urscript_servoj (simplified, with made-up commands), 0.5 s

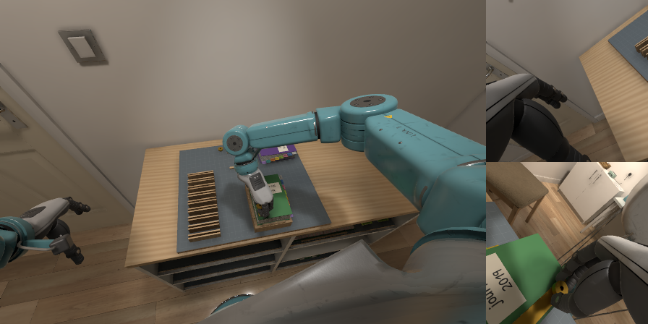R joints 75 32 -99 89 102 -93 -129, 354 -186 120, 1 0 -100, -100 -9 -1, 14, tips 15 33 124, 24 63 125, 7 61 125. L joints 15 32 -14 138 21 -102 33, 400 237 235, 0 0 -100, -100 0 0, 96, tips 15 12 123, 21 -106 124, 4 -106 125. Torso joints 371. Base. Head -23 50. Camera 118 -30 663, 59 -25 -77, -39 -92 0
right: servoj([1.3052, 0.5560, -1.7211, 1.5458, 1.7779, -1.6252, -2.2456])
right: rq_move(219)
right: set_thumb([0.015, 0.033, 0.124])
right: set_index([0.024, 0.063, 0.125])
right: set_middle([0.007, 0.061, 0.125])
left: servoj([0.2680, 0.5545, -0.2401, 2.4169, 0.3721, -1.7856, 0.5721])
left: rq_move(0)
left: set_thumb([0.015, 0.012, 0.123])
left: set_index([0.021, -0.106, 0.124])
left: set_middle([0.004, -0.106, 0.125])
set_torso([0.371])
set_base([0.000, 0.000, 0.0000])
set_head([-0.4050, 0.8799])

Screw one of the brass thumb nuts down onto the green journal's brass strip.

right: servoj([1.1913, 0.8954, -1.6106, 1.7356, 1.8935, -1.0787, -1.5039])
right: rq_move(254)
right: set_thumb([0.017, 0.045, 0.121])
right: set_index([0.023, 0.057, 0.123])
right: set_middle([0.006, 0.055, 0.123])
left: servoj([0.2667, 0.5547, -0.2405, 2.4168, 0.3711, -1.7843, 0.5720])
set_base([0.000, 0.000, -0.0001])
set_head([-0.4035, 0.8803])
